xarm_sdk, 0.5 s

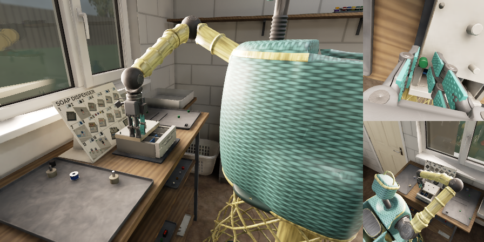R 524 171 1020, 0 0 -100, 27 -96 0, 26. Base. Camera -110 729 1397, 54 -76 -37, -81 -58 -1
arm.set_servo_cartesian([523.9, 170.8, 1019.9, -179.9, 0.1, 15.8])
arm.set_gripper_position(197)
base.move(0.0, 0.0, 0.0)

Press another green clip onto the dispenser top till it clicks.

arm.set_servo_cartesian([530.2, 151.2, 1052.0, -180.0, 0.1, 15.9])
arm.set_gripper_position(195)
